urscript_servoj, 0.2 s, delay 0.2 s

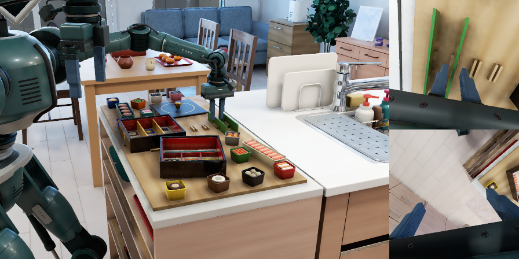R joints -21 135 47 97 -47 99 -143, 391 -273 360, 0 0 -100, 0 100 0, 110. L joints 99 49 -115 61 -76 78 -50, 558 425 58, 0 0 -100, -86 -51 1, 22. Torso joints 375. Base. Camera 750 -1057 590, -17 92 -37, 98 18 0
servoj([-0.3733, 2.3563, 0.8117, 1.6858, -0.8119, 1.7202, -2.5012]) # right
rq_move(0) # right
servoj([1.7284, 0.8533, -2.0051, 1.0563, -1.3183, 1.3561, -0.8777]) # left
rq_move(204) # left
set_torso([0.375])
set_base([0.000, 0.000, 0.0000])

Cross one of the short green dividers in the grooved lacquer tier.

servoj([1.6888, 0.8480, -2.0045, 1.0474, -1.3224, 1.3184, -0.8799]) # left
